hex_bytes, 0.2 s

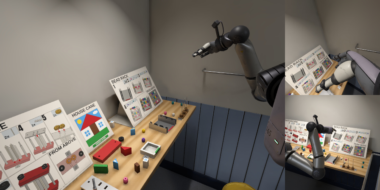R 246 118 815, -84 52 18, 26 10 96, 60, tips 13 -11 103, 13 88 104, 5 37 62, -8 34 55. Base. Camera 522, -1 36 93, 100 2 0

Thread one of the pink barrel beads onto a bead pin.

800804804800800800410800800800800800800800800800800800800A7B75B71B
